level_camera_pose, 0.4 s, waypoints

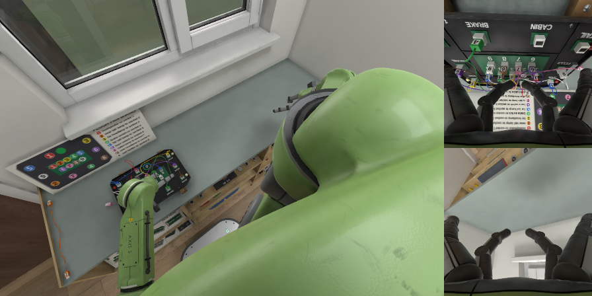R 322 581 539, -7 87 49, -99 0 -14, 126, tips 18 -98 131, 18 104 128, -18 21 146, -18 -22 147. L -305 715 224, -29 88 39, -81 0 -59, 126, tips 18 102 129, 18 -104 128, -18 -15 147, -18 15 147. Base. Camera 789, 0 87 49, 100 0 0
R581645385493587549401500486126t500500500i500500500m500500500r500500500 L424679306471588539419500441126t500500500i500500500m500500500r500500500 B500500500

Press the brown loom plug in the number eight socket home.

Rm500500501 L429676310471588539419500441126m500500499
